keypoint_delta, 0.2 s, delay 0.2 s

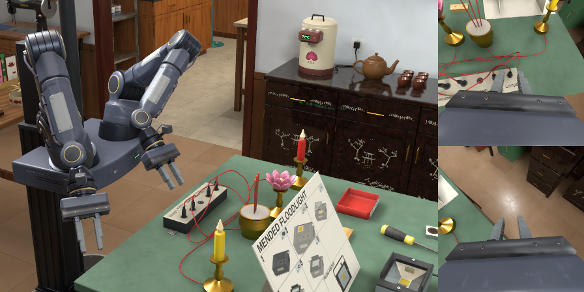R -285 764 1146, 24 74 -62, -94 0 -35, 28. L -112 798 1546, 53 69 -49, -68 0 -73, 28. Base. Camera 1722, 1 40 92, 100 -2 0

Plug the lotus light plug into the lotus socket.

R500500500 L497446498491511508491511508 B500500500
